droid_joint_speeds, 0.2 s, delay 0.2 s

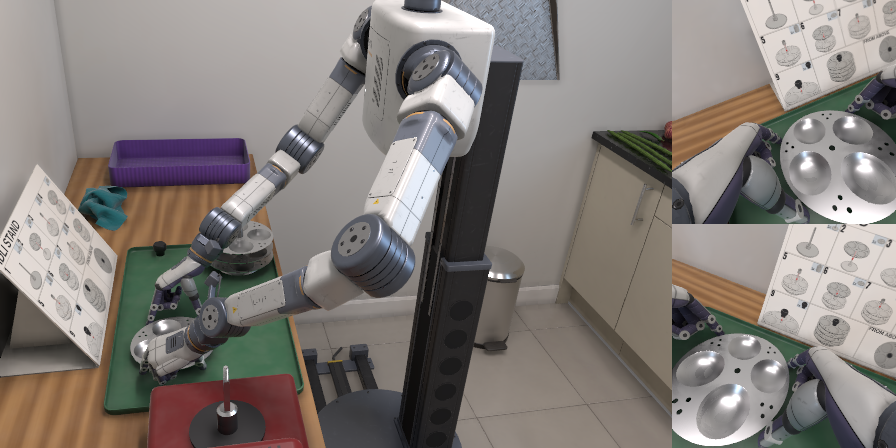R joints 29 4 -61 63 3 -41 70, 554 80 19, 0 35 -93, 100 1 0, 68, tips 15 -10 124, 15 103 125, 7 43 74, -10 40 66, -21 39 60. L joints 42 46 -85 75 29 -15 73, 555 238 21, 0 -36 -93, -100 -1 0, 68, tips 15 10 124, 15 -103 124, 6 -44 75, -10 -41 66, -21 -39 60. Torso joints 878. Base. Camera 466 1201 862, -20 -86 -48, -98 19 6

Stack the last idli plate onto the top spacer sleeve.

[0.00, -0.02, 0.00, -0.01, -0.01, -0.01, 0.00, 0.30, 0.000, 0.000, 0.000, 0.000, 0.000, 0.000, 0.000, 0.000, 0.000, 0.000, 0.000, 0.000, 0.000, 0.000, 0.000, -0.02, -0.02, 0.03, 0.01, -0.03, -0.03, 0.01, 0.29, 0.000, 0.000, 0.000, 0.000, 0.000, 0.000, 0.000, 0.000, 0.000, 0.000, 0.000, 0.000, 0.000, 0.000, 0.000, 0.000, 0.000, 0.000, 0.00]
